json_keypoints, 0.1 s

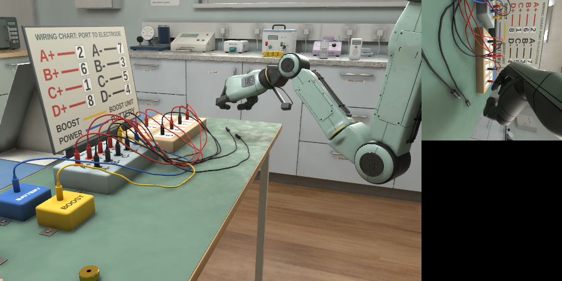R 550 -257 820, 40 -66 -64, 89 45 9, 9, tips 22 36 128, 24 76 131, 8 52 89, -13 49 79. Base. Camera 235 881 1084, 31 -90 -30, -94 -33 1
{"arm": {"points": [501.9, -177.8, 896.8, 537.0, -263.4, 819.1, 562.8, -250.2, 821.6], "thumb": [22.1, 36.1, 128.4], "index": [23.9, 76.4, 130.7], "middle": [7.9, 52.2, 89.3], "ring": [-13.4, 48.7, 79.3]}, "base": [0.0, 0.0, 0.000]}

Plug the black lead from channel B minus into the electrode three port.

{"arm": {"points": [480.6, -175.8, 856.6, 526.5, -263.3, 786.8, 550.9, -246.5, 788.2], "thumb": [22.1, 35.3, 128.9], "index": [23.8, 76.6, 130.6], "middle": [7.4, 52.3, 89.0], "ring": [-13.3, 48.8, 79.5]}, "base": [-0.1, 0.0, -0.001]}
